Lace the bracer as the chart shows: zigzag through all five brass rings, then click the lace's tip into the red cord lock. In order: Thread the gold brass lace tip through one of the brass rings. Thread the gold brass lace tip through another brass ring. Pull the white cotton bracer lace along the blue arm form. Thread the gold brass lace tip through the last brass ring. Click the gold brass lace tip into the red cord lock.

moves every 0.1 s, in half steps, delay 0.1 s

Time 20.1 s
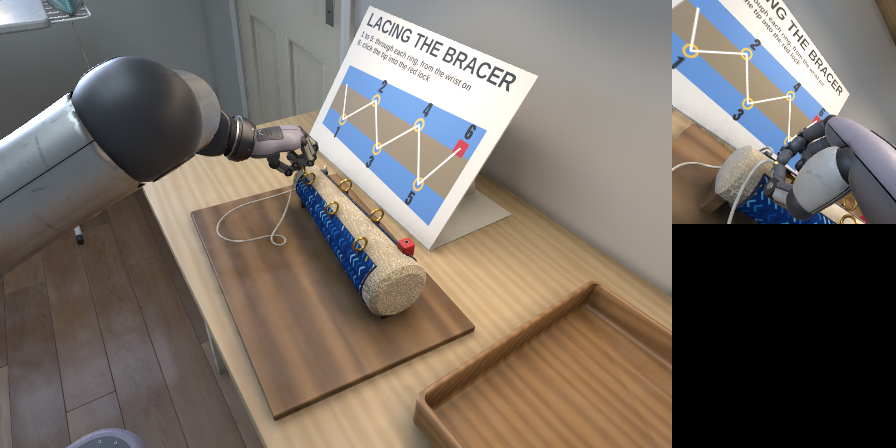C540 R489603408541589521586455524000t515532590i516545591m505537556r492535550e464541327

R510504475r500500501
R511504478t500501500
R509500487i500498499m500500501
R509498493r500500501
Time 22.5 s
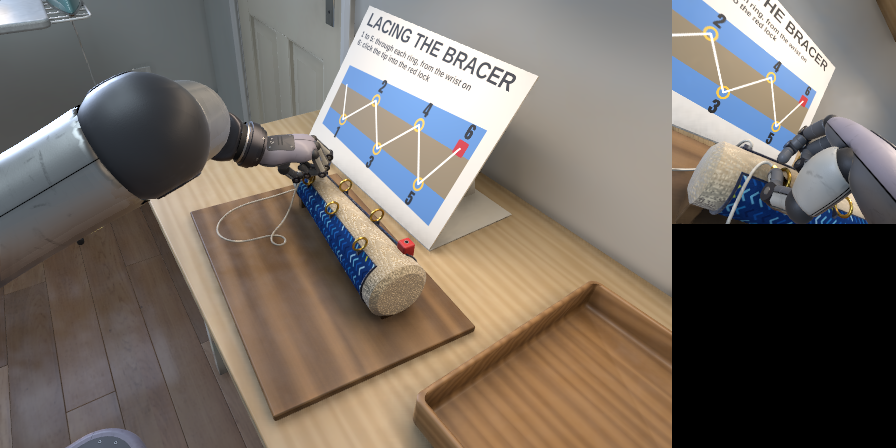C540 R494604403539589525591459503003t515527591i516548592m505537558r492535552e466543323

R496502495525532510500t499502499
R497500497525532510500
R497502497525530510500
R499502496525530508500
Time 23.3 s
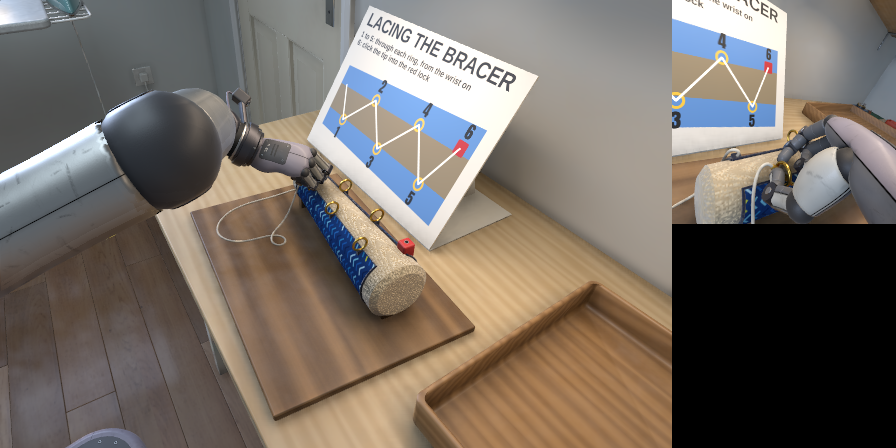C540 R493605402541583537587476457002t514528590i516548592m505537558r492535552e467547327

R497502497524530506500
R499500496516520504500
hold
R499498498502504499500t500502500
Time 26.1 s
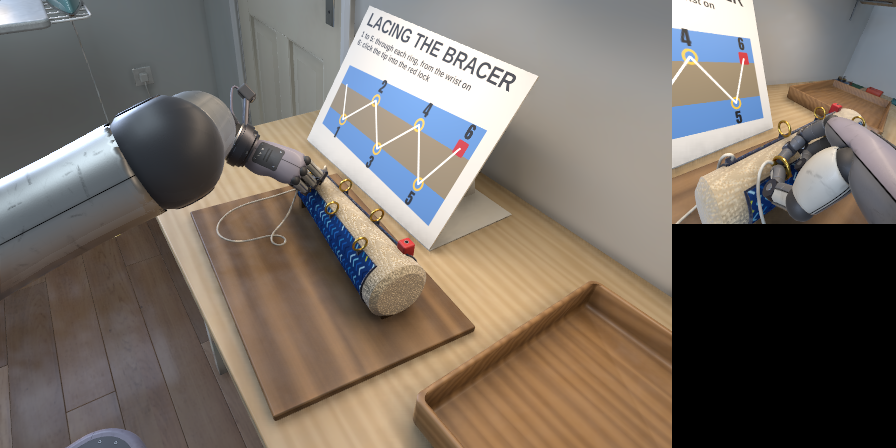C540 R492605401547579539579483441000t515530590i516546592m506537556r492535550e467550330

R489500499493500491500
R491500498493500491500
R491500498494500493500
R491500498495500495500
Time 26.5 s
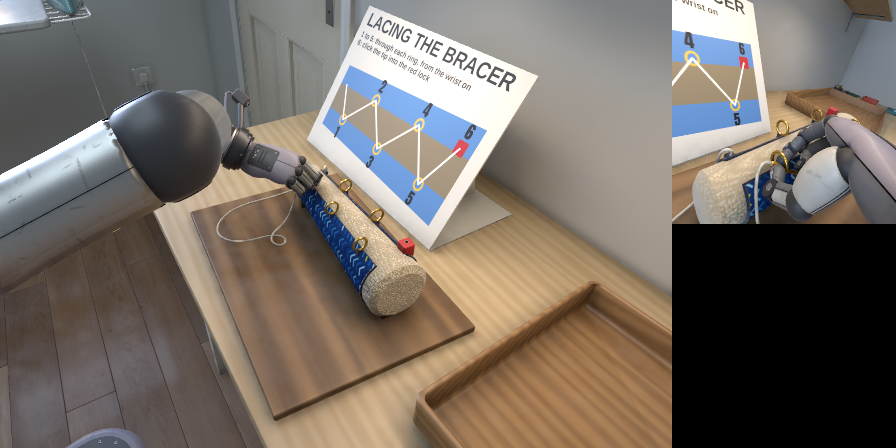C540 R491606401551578536578476442000t515530590i516545591m506537557r492535550e466549332

R492500500497500497500
R494500500
hold
hold
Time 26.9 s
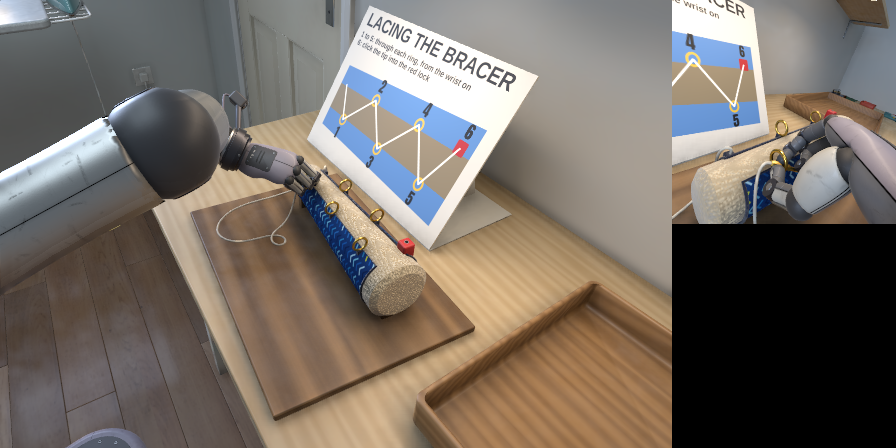C540 R491606401552578535577474442000t515530590i516546592m506537557r492535550e465549333

R491502505i501498499
R488502508t499500500i500499500
R486502508t500498500i500501500
Ri499501499
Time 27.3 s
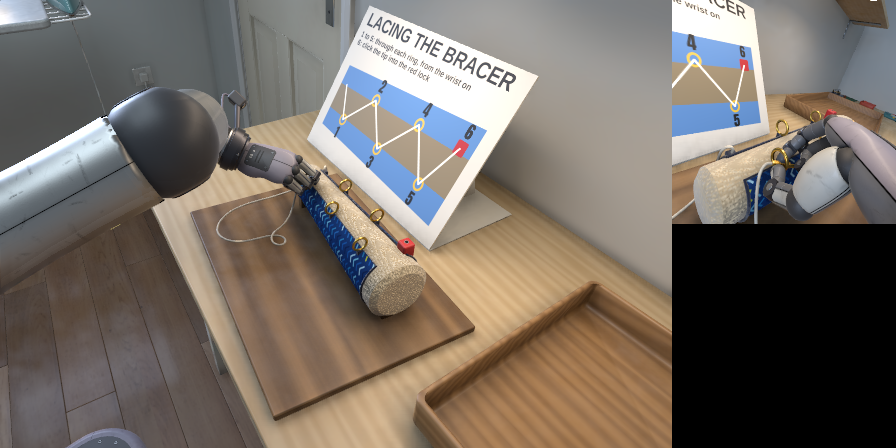C540 R490606401552578535577474442000t514531590i516548593m506537557r492535550e465549333

Rt501499500
R492504502500498500500
R494504500495490497500
R493504498492480494500i501496499
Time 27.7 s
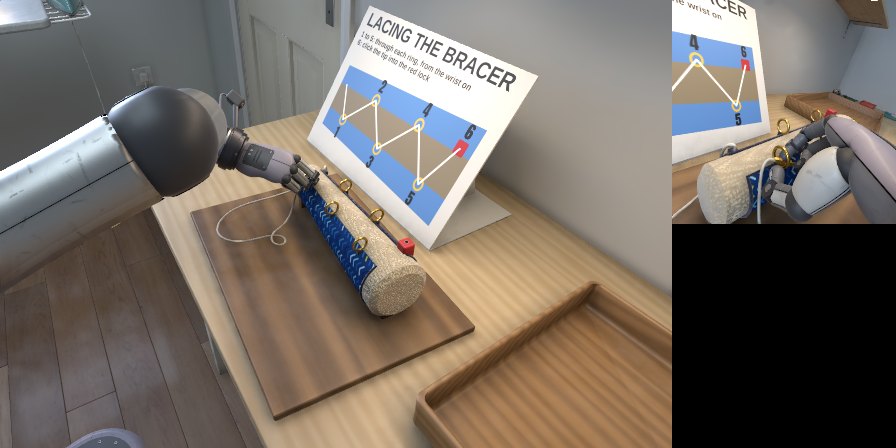C540 R490606402552578535578474443003t515529590i515552593m506537557r492535550e464549334

R493502498490472492500i501495498
R493502498487470491500i501494498e510494476
R495502497487470491500i501493498
R495504497487470491500
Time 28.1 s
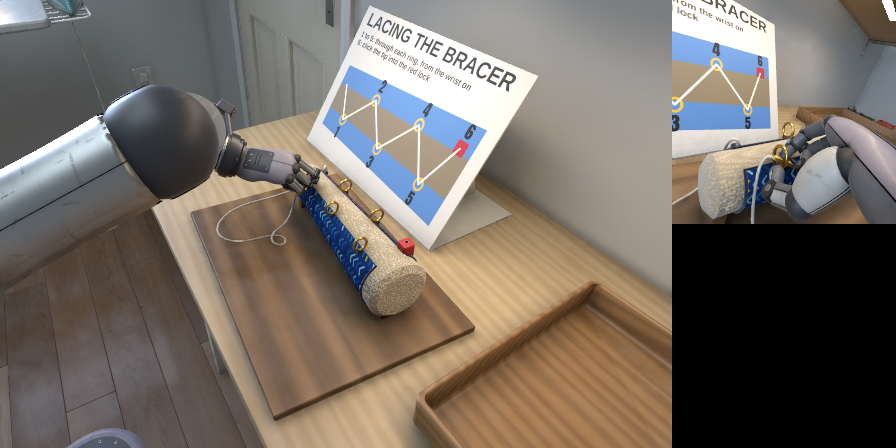C540 R489606401550578538584466458003t515529590i515552593m506537557r492535550e465548331

R495504497488468493500i501493497
R493502496488468493500i501493497
R495502495488468493500i501492497
R495504495487468491500i501492497
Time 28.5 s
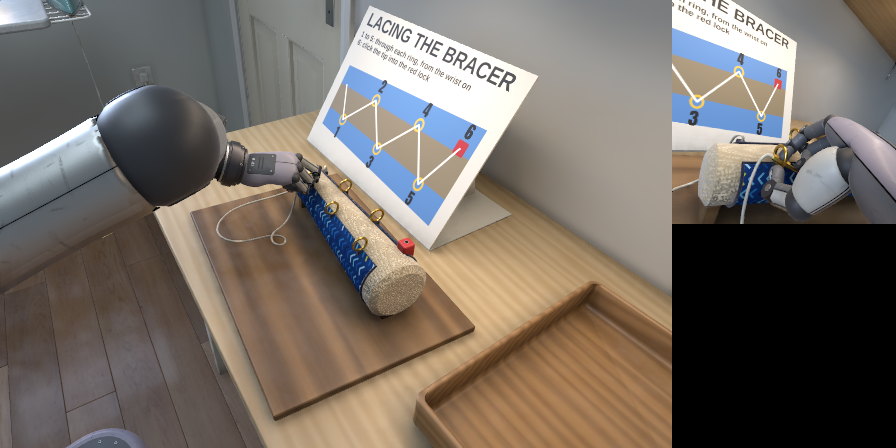C540 R489606401546578542589460477002t515529590i515551592m506537557r492535550e467546326

R495504497487468491500
R493504498488468493500i501492496
R493504498488468493500
R493504498490470492500
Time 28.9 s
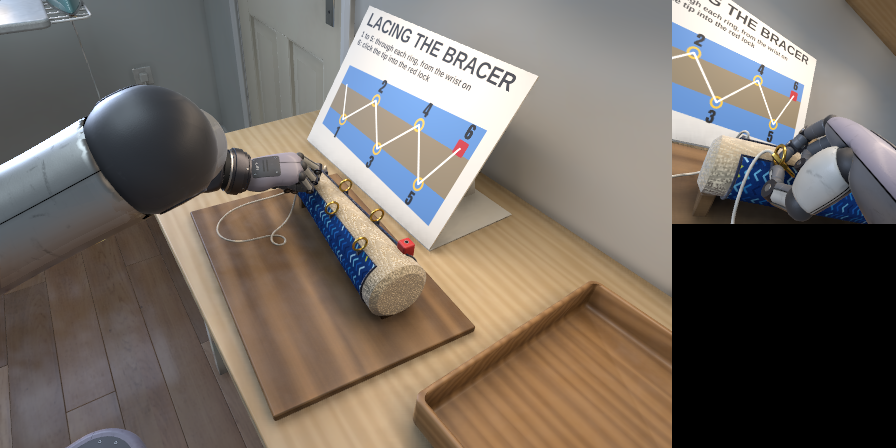C540 R490606400542579544589454497001t515529590i515550592m506537557r492535550e468544321

R493504498493480496500
Ri501492496
R492502500
Ri502491496
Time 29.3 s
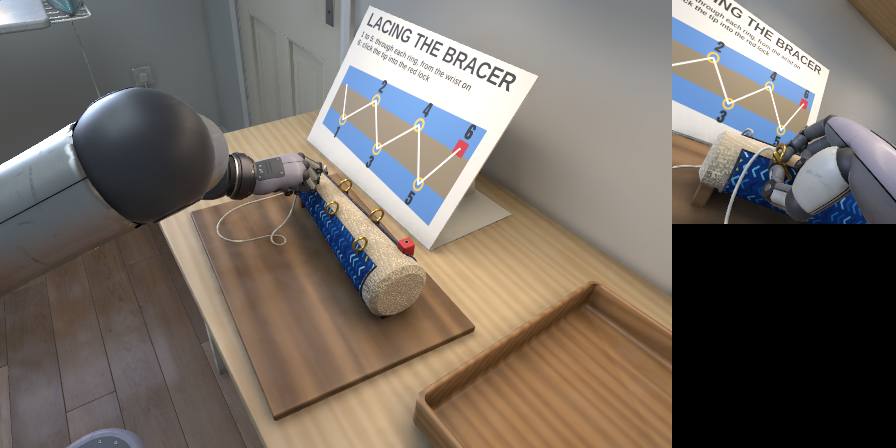C540 R490606400539580546587452509001t515529590i515550592m506537557r492535550e468542317

hold
hold
hold
Ri501491495
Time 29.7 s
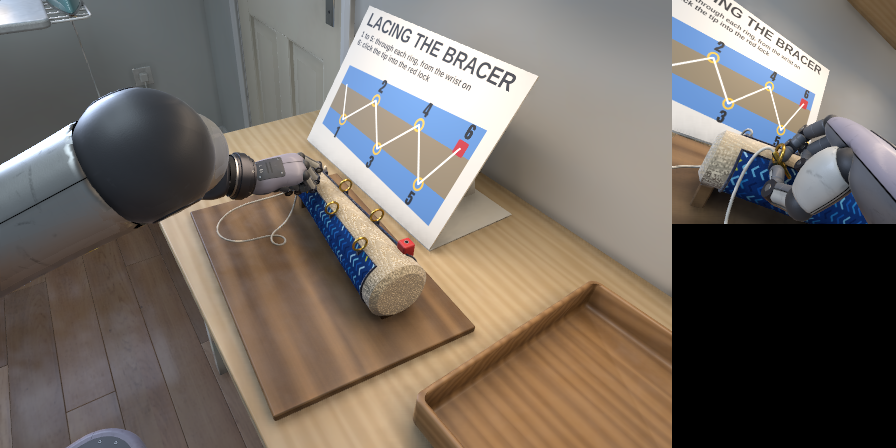C540 R490606399539580546587452509001t515529590i516549592m506537557r492535550e468542317

hold
hold
Rt499504500i500496498m500500505r500499505
Ri500499499
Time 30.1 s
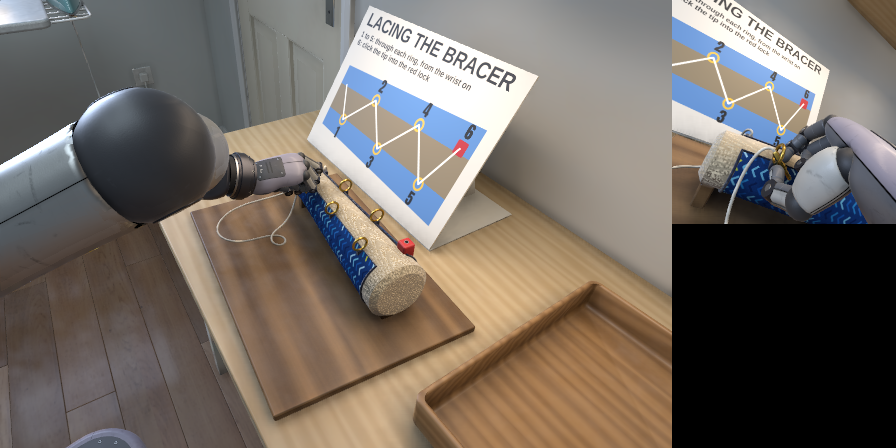C540 R490606400539580546587452509001t515529590i515549592m506537557r492535550e468542317

R492502502t499504500i500499500
Rt500504500i500499499
Ri500499499
Rt500499500i500498499
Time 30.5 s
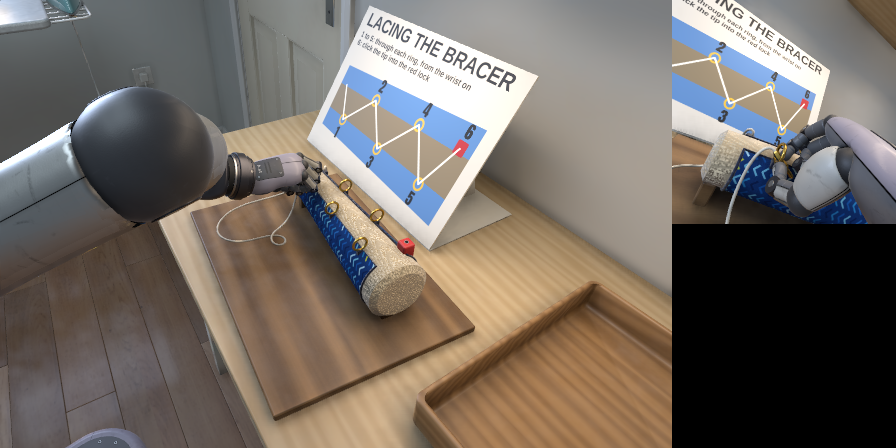C540 R489606400539580546587452509000t514534590i515552592m506537562r492534555e468542317

Rt500500499i501495498m500500499r500500499
Rm500500497r500500498
Rt501501499r500500497
R496500501m500500497
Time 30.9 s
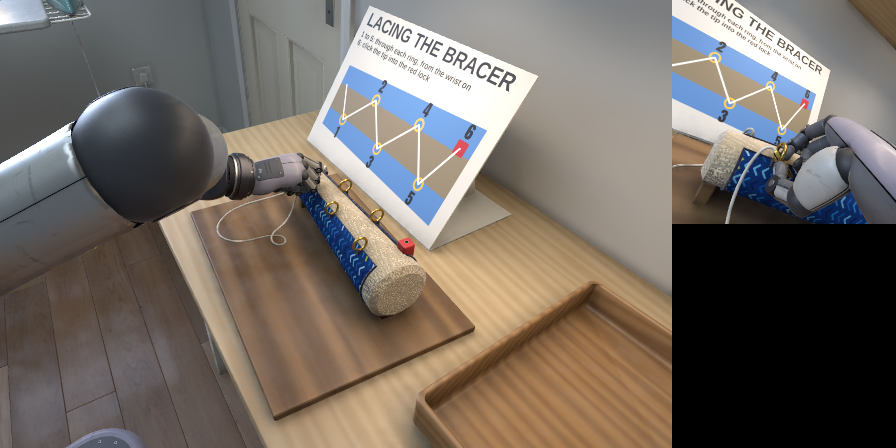C540 R489607400539580546587452509000t514535590i515552592m506537560r492534554e468542317

Rm500500497r500500498
Rr500500498
Rm500500498r500501498
hold
Rt500501500r500501499
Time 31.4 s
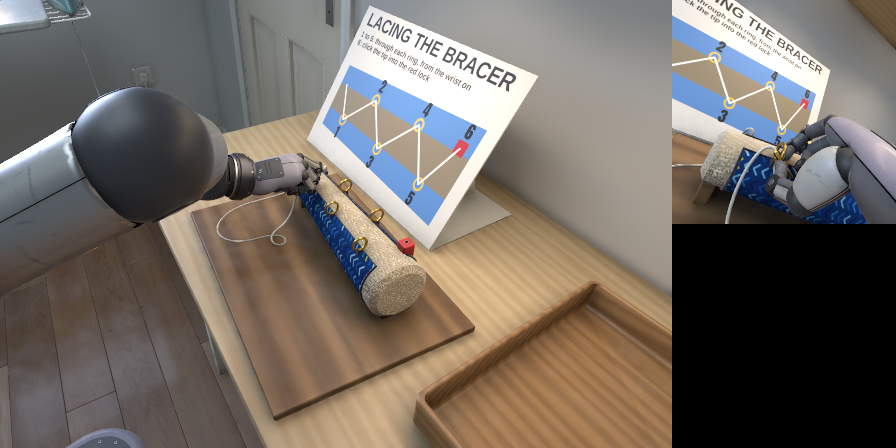C540 R489607400539580546587452509000t515535589i515552592m506537556r492535550e468542317

hold
hold
R496500501
hold
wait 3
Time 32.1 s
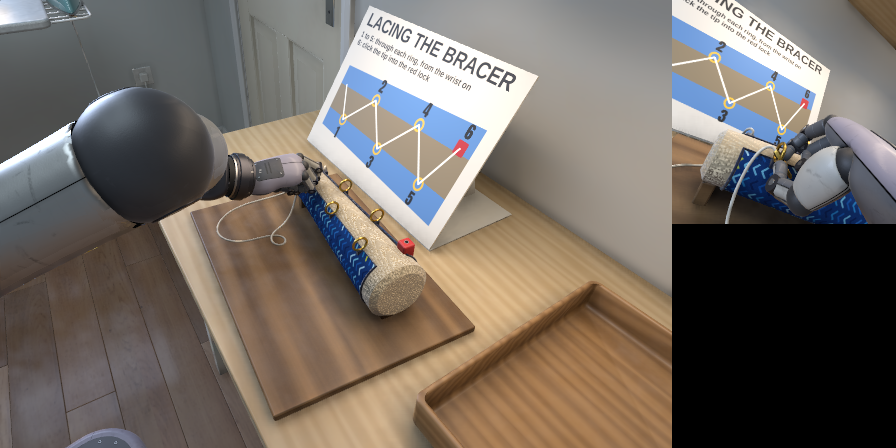C540 R489607400539580546587452509000t515535590i515552592m506537556r492535550e468542317

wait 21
Rt500500499
hold
hold
hold
hold
hold
hold
hold
hold
R498498501
hold
hold
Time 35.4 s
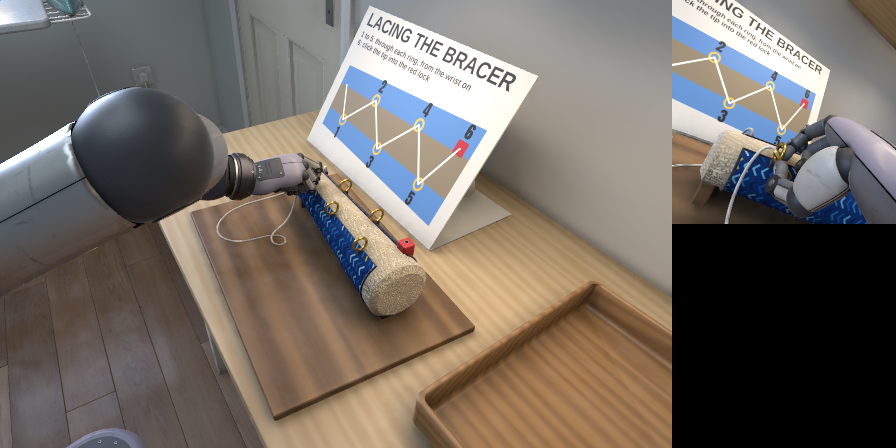C540 R490606399539580546587452509000t515535589i515551592m506537556r492535550e468542317

R499498502t500501500
R501498502
hold
hold
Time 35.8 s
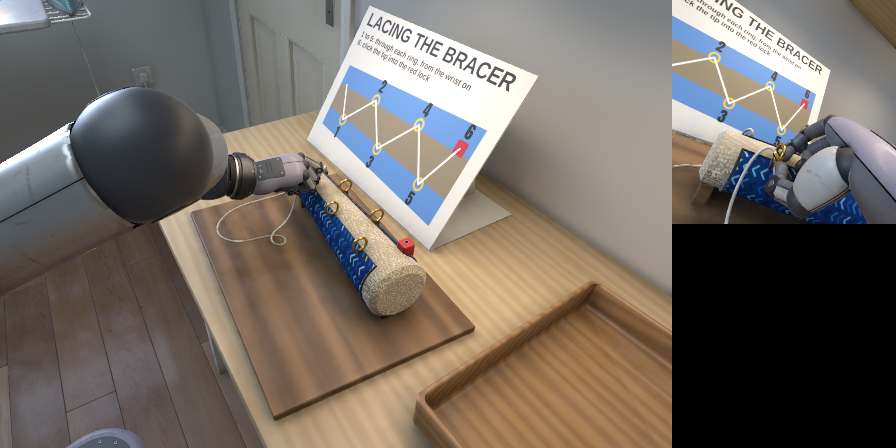C540 R490606400539580546587452509000t515534589i515550591m506537556r492535550e468542316

hold
hold
hold
hold
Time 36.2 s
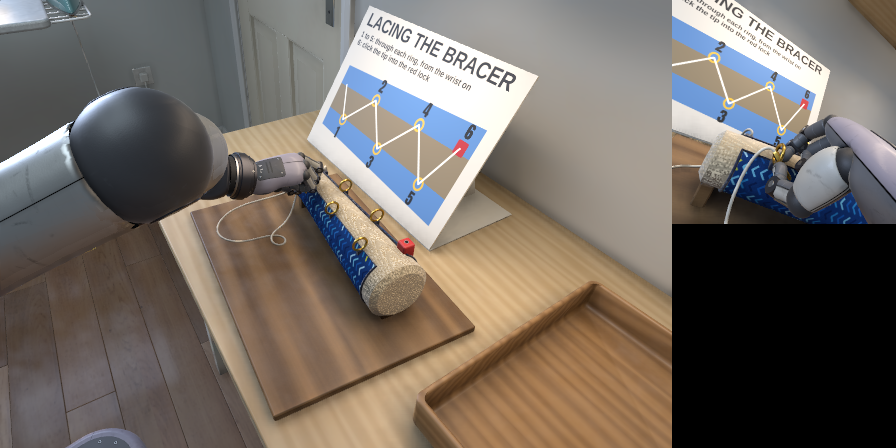C540 R490606400539580546587452509000t515534590i515550591m506537556r492535550e468542316

R499500502t501503499
hold
hold
R500500500
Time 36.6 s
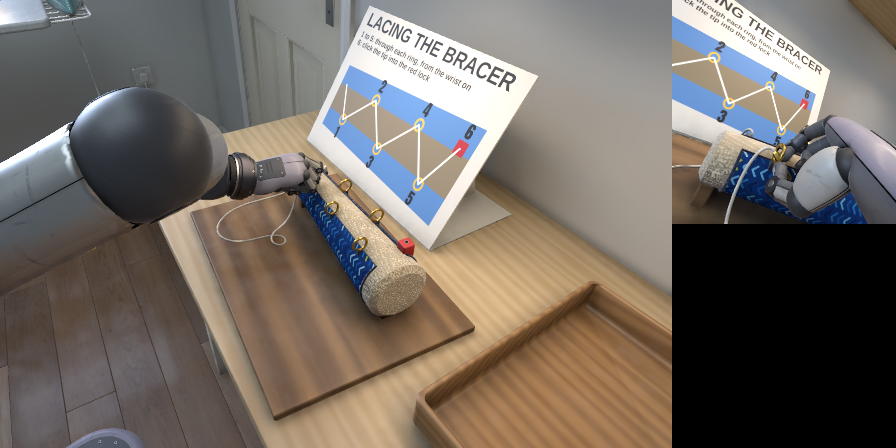C540 R490606400539580546587452509000t515534590i515550591m506537556r492535550e468542316

Rt501503498
R501500498m500500499r500500499
R503498495
R505498495t500504498
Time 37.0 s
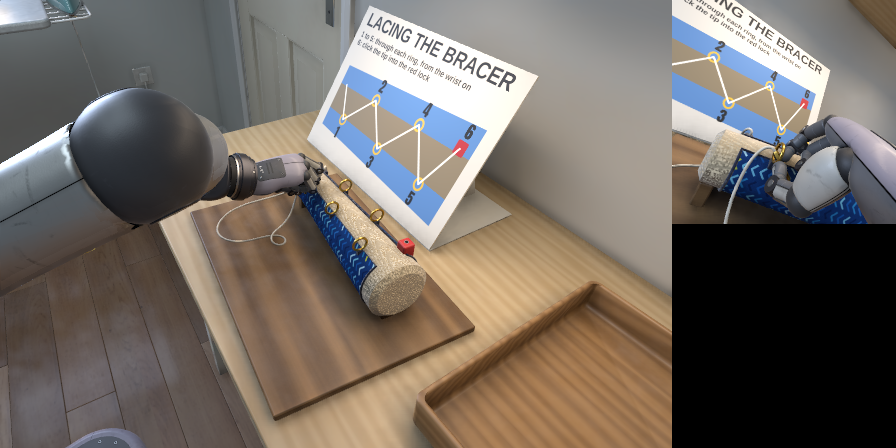C540 R490607399539580546587452509000t515534590i515550591m506537555r492535549e468542316

R505496495i500498500
R505494495i500499500m500501499
R505492496
R505490496t501501499m500500501
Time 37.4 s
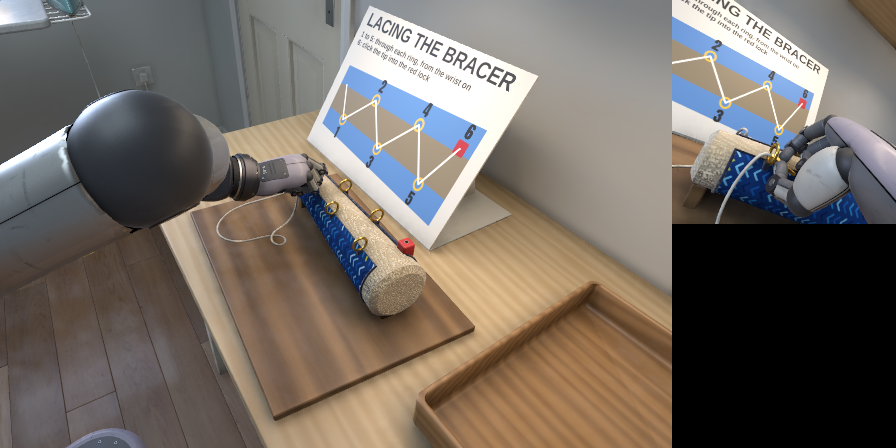C540 R491606398539580546587452509000t515535589i515549591m506537554r492535549e469542315

R507486494r500500501
R508484492m500499502
R510484491
R510484491t500502499m500500501r500500501
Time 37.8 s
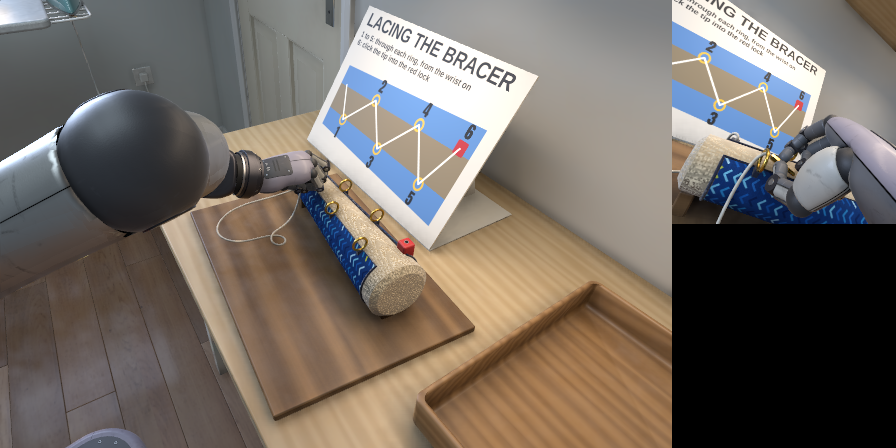C540 R493604397539580546587452509000t515535589i515549591m506537556r492535550e469541313

R509484489
R509484487
R510484483m500500501
R509486481
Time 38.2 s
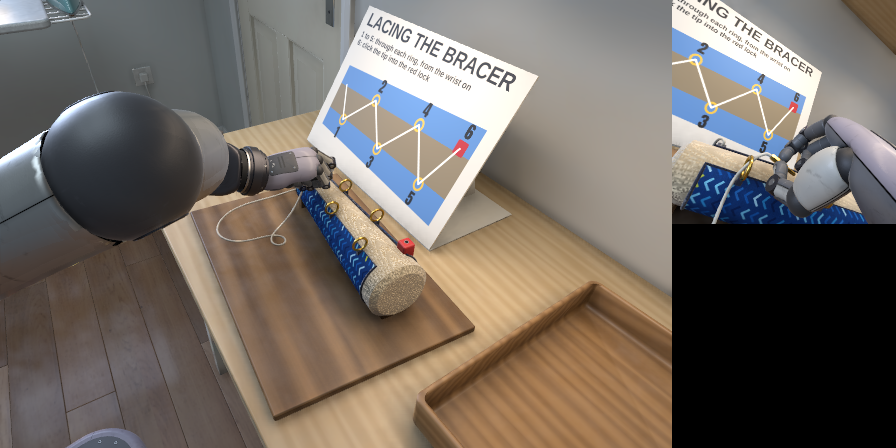C540 R495601395539580546587452509000t515535589i515549591m506537556r492535550e469540309

R509486479
R506492484
hold
hold
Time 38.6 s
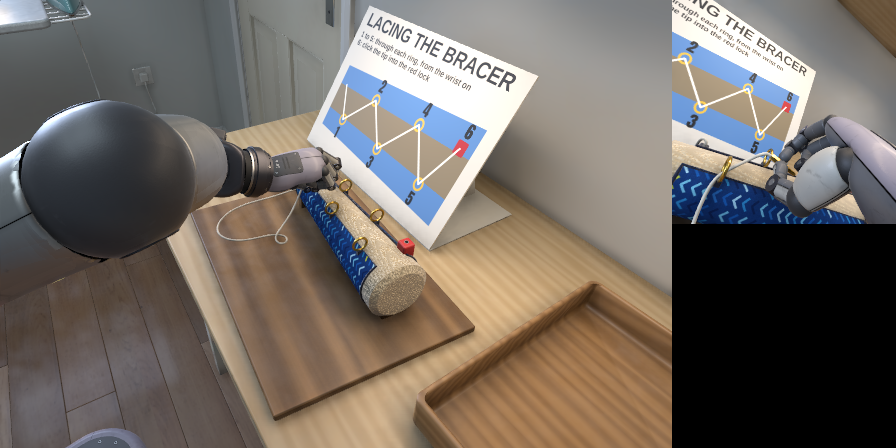C540 R497599391539580546587452509000t515535589i515549591m506537557r492535550e469539305

hold
hold
R500484485494500500500
R504470470486498502500e491486461
R508458454478498504500
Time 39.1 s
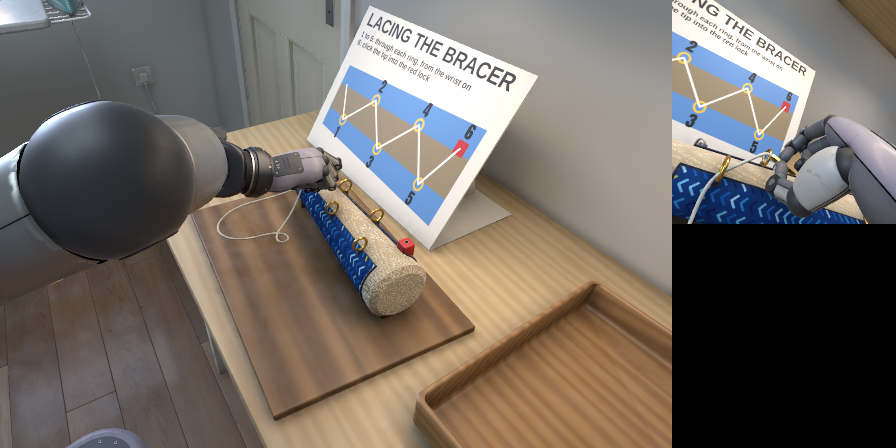C540 R497599391539580545587452510000t515535589i515549591m506537557r492535550e468539304

R510452447474500505500
R511450443474500505500
R511448443474500505500
R511448441472500505500
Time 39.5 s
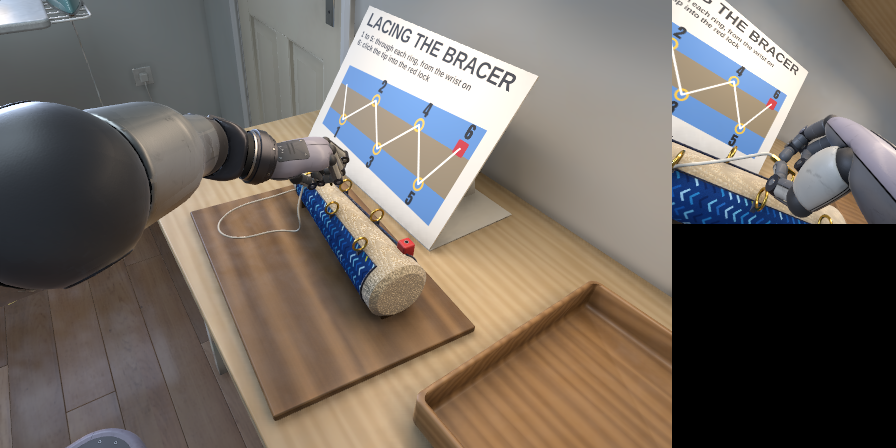C540 R499591381537587533588456517000t515535589i515549591m506537557r492535550e465534293

R511448441472500505500
R511448435474500503500
R511446428476500504500i500499500e483516430
R510446414482500503500t500503499m500500499e496554412
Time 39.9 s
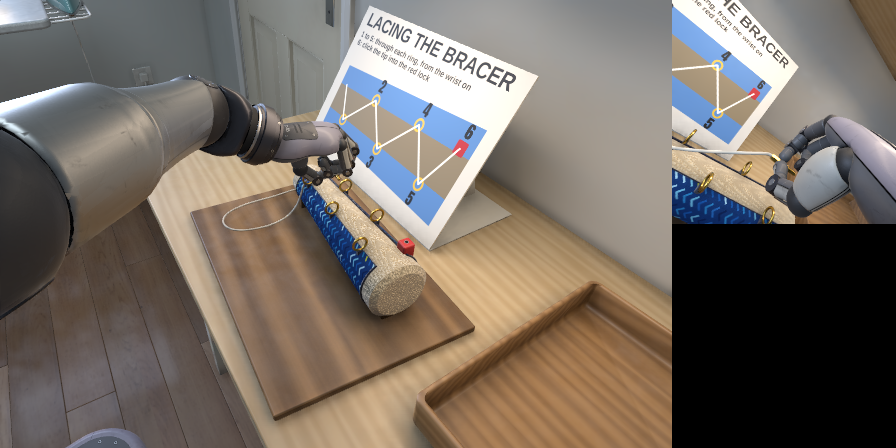C540 R502582370534592519589462524000t515535589i515549591m506537557r492535550e460531283

R507446405486500502500i500498500m500500498r500500499e506590401
R504448393e504616401
R502450387496500501500t501503498r500500498e496628412
R501452384t501504498i500497499m500501499e490630426
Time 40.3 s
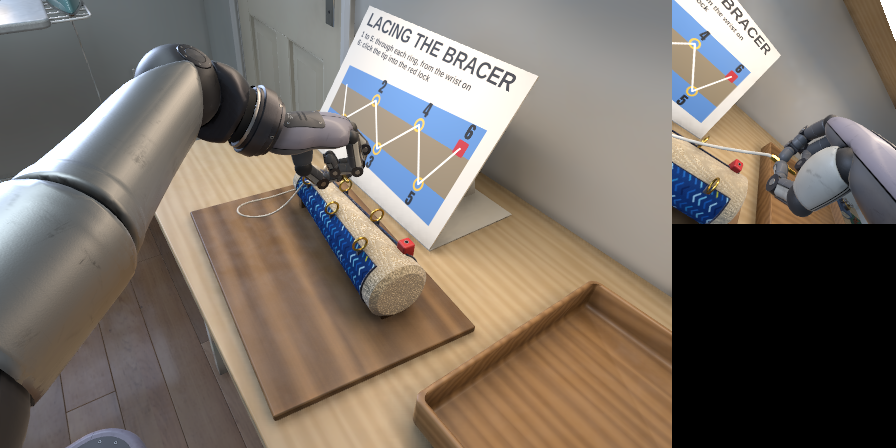C540 R504573353533594511590465527000t515535589i515549592m506537556r492535550e461545266

R503450381
R504450379
R500454388r500501500
R485480430497502505500
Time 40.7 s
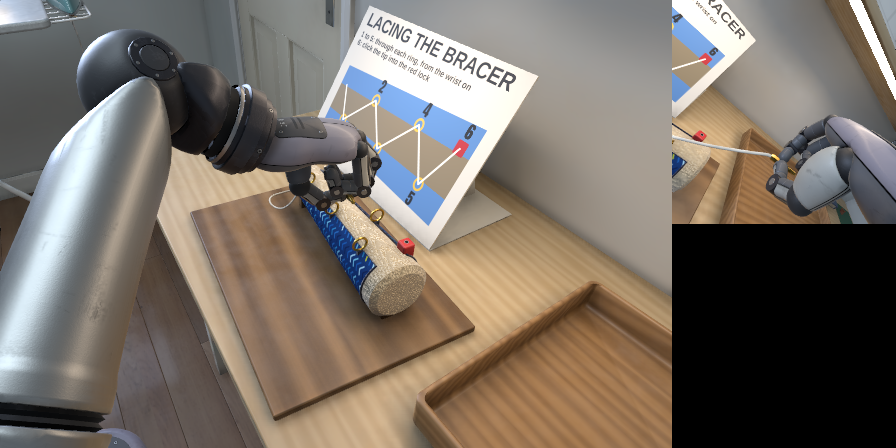C540 R504564332532594511590466528000t515535589i515549592m506538555r492535548e458566254

R468512482494502510500
R454542537494500514500
R449560572494500516500t500502498i500498499
R447568587495500518500t500502499m500499501r500499501e522444527
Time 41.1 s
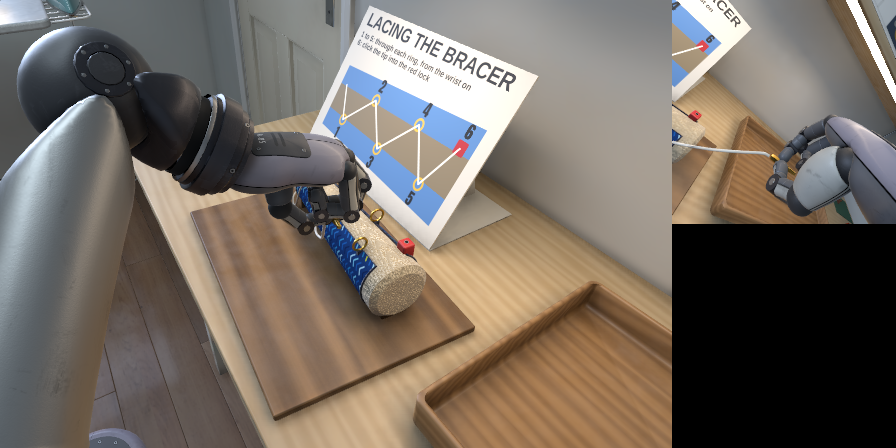C540 R500564325528596509591471528000t515535589i515549592m506538555r492536548e456571252

R444570592495500518500e528440540
R443572594495500518500t501503498e533438553
R445570594497500518500t501504498e532432562
R445570594497500518500i501497499e532432572
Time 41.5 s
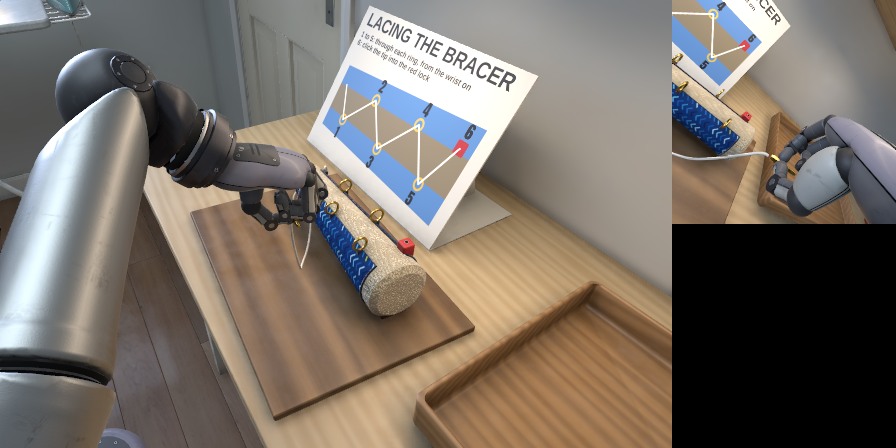C540 R490577340517598505594482529000t515535590i515549592m506537555r492535549e461561259

R446570592497500518500m500501499r500500499
R446572592497500518500
R452574590496500516500i500497499r500501499
R463578585497500511500
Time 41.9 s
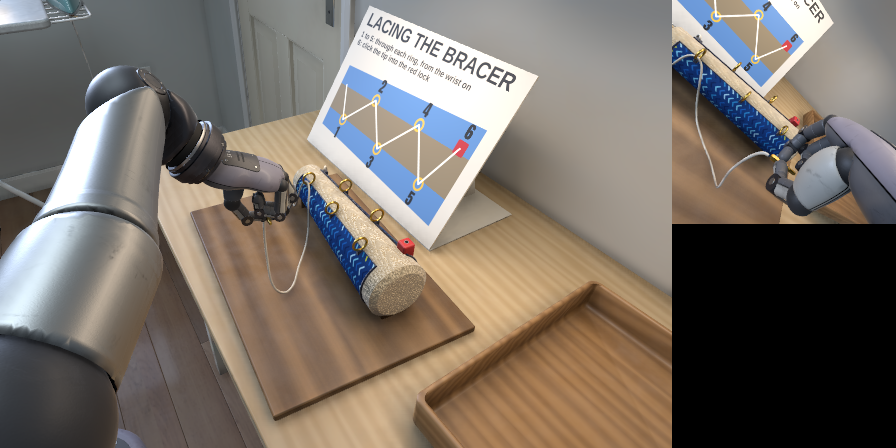C540 R480590357506600502596493529000t515536590i516549592m506538555r492535549e467549274

R476580579498500509500
R491582571
R502584566
R507586562e517528576
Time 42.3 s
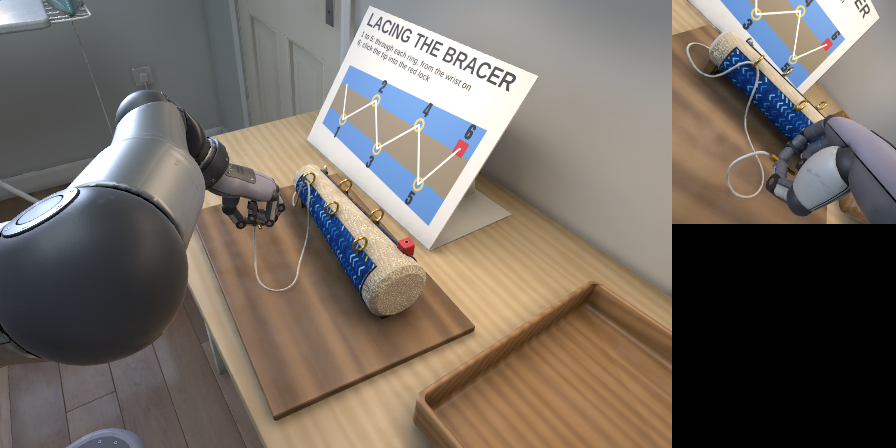C540 R474605371500600500596500528000t515535590i515549592m506538555r492536548e470545292

R509582554
R514564521
R520544484
R523526456
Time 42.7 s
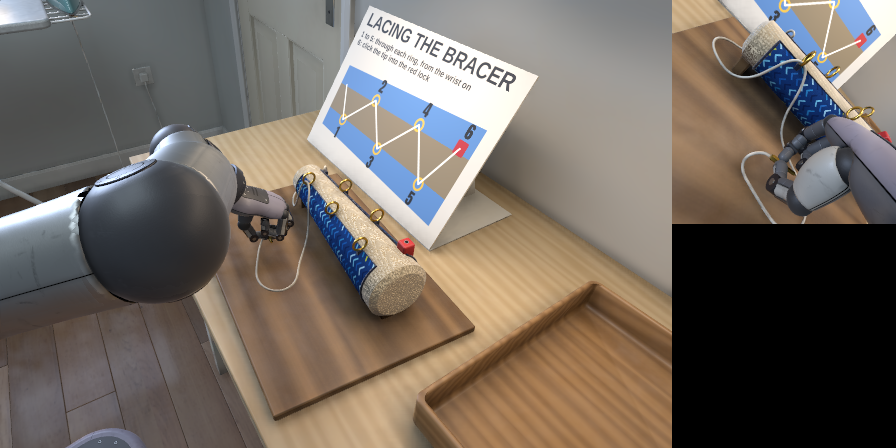C540 R476620380500600500596500529000t515535590i515549592m506538555r492536548e473549305

R521518447t500502499i500499500r500499501
R512516461m500499501r500499502
R506520478i500499499m500499502
hold
